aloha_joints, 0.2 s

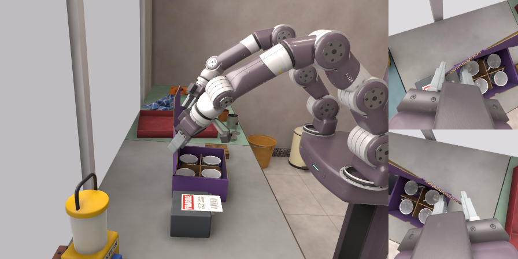R joints 5 39 -13 99 39 32 -64, 611 -164 211, 49 29 -82, 49 -87 -2, 36. L joints 5 27 11 85 37 33 -60, 613 164 214, 49 -29 -82, -48 -88 2, 35. Torso joints 607. Base. Camera 556 949 566, 1 -93 -36, -100 -4 6
[0.090, 0.470, 0.190, 1.483, 0.649, 0.583, -1.056, 0.37, 0.092, 0.675, -0.228, 1.731, 0.688, 0.560, -1.112, 0.38, 0.607, 0.000, 0.000, 0.000]

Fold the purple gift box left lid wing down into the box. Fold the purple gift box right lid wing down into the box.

[0.037, 0.399, 0.197, 1.584, 0.566, 0.467, -0.851, 0.31, 0.041, 0.600, -0.210, 1.832, 0.632, 0.437, -0.929, 0.32, 0.607, 0.000, 0.000, 0.000]
